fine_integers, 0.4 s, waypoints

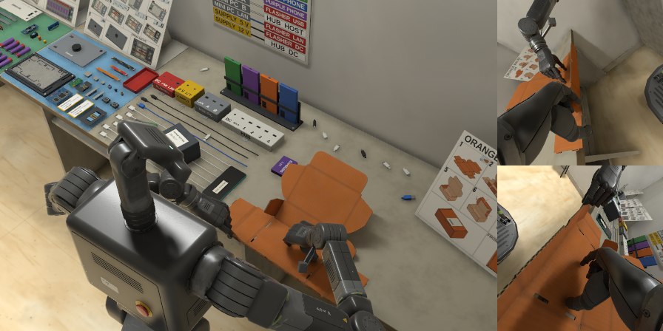R 414 -137 797, 24 -1 -97, 6 100 0, 51, tips 15 2 124, 15 91 125, 6 44 74, -10 40 66, -21 39 60. L 329 93 811, 22 -10 -97, -11 99 -12, 32, tips 15 -15 125, 15 -79 126, 6 -44 75, -10 -40 66, -21 -39 60. Base. Camera -507 -666 2299, 54 41 -73, 58 -81 -3
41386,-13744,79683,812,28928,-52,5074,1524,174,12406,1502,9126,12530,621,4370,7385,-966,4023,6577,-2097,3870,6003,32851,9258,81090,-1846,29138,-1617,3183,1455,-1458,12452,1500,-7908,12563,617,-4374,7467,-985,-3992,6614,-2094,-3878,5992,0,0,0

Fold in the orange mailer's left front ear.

40903,-13889,78141,809,29138,163,3563,2375,918,12559,1697,8996,12587,635,4373,7385,-971,4002,6575,-2072,3862,6010,36845,5828,82747,-937,29790,-1813,3190,1432,-1493,12482,1534,-7988,12510,617,-4375,7476,-990,-4001,6607,-2063,-3870,5999,0,9,1
